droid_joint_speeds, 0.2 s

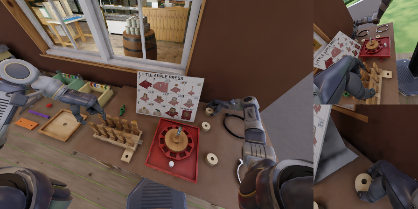R joints 51 51 -36 40 72 -75 -39, 569 -402 23, -9 46 -88, 98 20 0, 30, tips 15 15 124, 15 74 125, 6 45 62, -10 41 56, -22 42 51. L joints 73 76 -62 101 117 -102 -34, 349 250 275, -24 -6 -97, -26 97 1, 42, tips 15 -8 124, 15 -86 126, 6 -43 74, -10 -40 66, -22 -39 60. Torso joints 563. Base. Camera 111 -2 641, 65 -2 -76, -2 -100 0

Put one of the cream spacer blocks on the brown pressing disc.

[0.06, 0.01, 0.00, 0.21, -0.04, -0.11, 0.16, 0.85, 0.000, 0.000, 0.000, 0.000, 0.000, 0.000, 0.000, 0.000, 0.000, 0.002, 0.008, -0.004, 0.000, 0.000, 0.000, 0.01, 0.00, 0.00, 0.01, 0.00, 0.00, 0.00, 0.57, 0.000, 0.000, 0.000, 0.000, 0.000, 0.000, 0.000, 0.000, 0.000, 0.000, 0.000, 0.000, 0.000, 0.000, 0.000, 0.000, 0.000, 0.000, 0.00]
